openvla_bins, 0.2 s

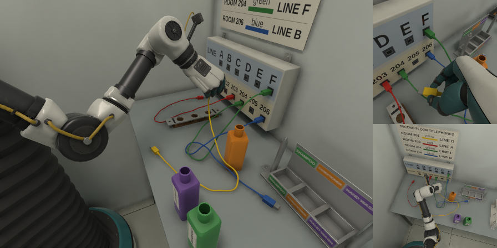R 89 -108 589, 24 37 90, 79 47 -40, 3, tips 12 34 124, 16 58 125, 7 45 63, -10 42 56, -22 42 51. Base. Camera 442, -2 -80 -60

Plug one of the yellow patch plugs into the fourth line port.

135 121 130 128 153 143 0 128 128 128 128 128 128 128 128 128 128 128 128 128 128 128 128 128 128
